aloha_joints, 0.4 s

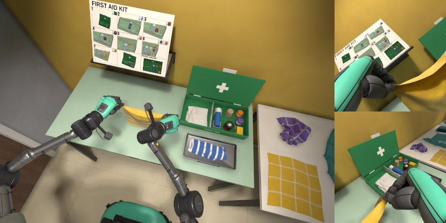R joints 65 10 -42 92 -2 -106 107, 639 -82 308, 58 24 -77, 42 -91 3, 0, tips 20 45 124, 16 54 126, 5 41 122, -13 47 122, -28 49 109. L joints 77 57 -67 109 29 -43 55, 637 154 311, 59 -16 -79, -76 21 -61, 0, tips 13 -43 124, 19 -51 126, 3 -48 125, -13 -47 122, -27 -49 109. Torso joints 271. Base. Camera 272 -130 1019, 48 7 -87, 24 -97 5
[1.349, 0.989, -1.167, 1.907, 0.511, -0.748, 0.965, 0.00, 0.013, -0.043, 0.124, 0.019, -0.051, 0.126, 0.003, -0.048, 0.125, -0.013, -0.047, 0.122, -0.027, -0.049, 0.109, 1.133, 0.174, -0.726, 1.613, -0.040, -1.849, 1.872, 0.00, 0.020, 0.045, 0.124, 0.016, 0.054, 0.126, 0.005, 0.041, 0.122, -0.013, 0.047, 0.122, -0.028, 0.049, 0.109, 0.271, 0.000, 0.000, 0.000]

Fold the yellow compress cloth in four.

[1.349, 0.990, -1.167, 1.908, 0.511, -0.750, 0.966, 0.00, 0.018, -0.069, 0.112, 0.020, -0.035, 0.119, 0.005, -0.041, 0.121, -0.013, -0.047, 0.122, -0.027, -0.050, 0.109, 1.134, 0.173, -0.723, 1.611, -0.038, -1.851, 1.873, 0.00, 0.018, 0.069, 0.112, 0.020, 0.035, 0.119, 0.005, 0.040, 0.121, -0.013, 0.047, 0.122, -0.028, 0.050, 0.109, 0.271, 0.000, 0.000, 0.000]
